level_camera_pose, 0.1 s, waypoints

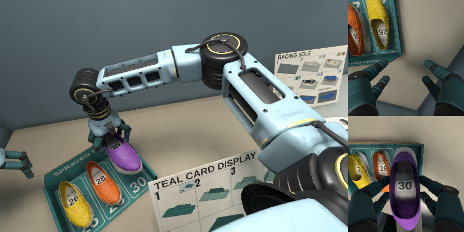R -197 464 310, 0 100 0, 74 0 67, 48, tips 19 -34 131, 19 30 131, -19 36 131, -19 -40 131. L -458 469 190, 0 100 0, -82 0 -57, 68, tips 19 42 130, 19 -42 131, -19 -42 131, -19 42 131. Base. Head -33 48. Camera 650, 0 74 67, 100 0 0
R451616328500600500574500567048t500500500i500500500m500500500r500500500 L385617297500600500418500443068t500500500i500500500m500500500r500500500 B500500500 E500500

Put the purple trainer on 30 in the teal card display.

R451633327500600500575500567034t500521495i500468488m500467490r500534492 Li500499500m500499500r500501500 B500501500 E501500
